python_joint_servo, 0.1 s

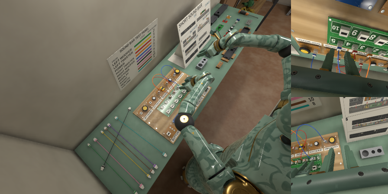R joints 128 57 -102 101 103 -76 60, 649 -286 231, 61 10 -79, 17 -99 0, 26. L joints 96 -12 -85 67 82 -111 123, 610 -107 79, 54 9 -84, -18 98 0, 26. Torso joints 195. Base. Camera 357 392 869, 40 -28 -87, -66 -75 -6
right.servo_j([2.241, 0.986, -1.773, 1.766, 1.790, -1.323, 1.042])
right.gripper.move(0.026)
left.servo_j([1.678, -0.204, -1.487, 1.173, 1.432, -1.938, 2.155])
left.gripper.move(0.026)
torso.move(0.195)
base.move(0.000, 0.000, 0.000)

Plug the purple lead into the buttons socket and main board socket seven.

right.servo_j([2.241, 0.986, -1.773, 1.766, 1.790, -1.323, 1.043])
left.servo_j([1.767, -0.177, -1.453, 1.245, 1.568, -2.030, 2.167])
left.gripper.move(0.034)
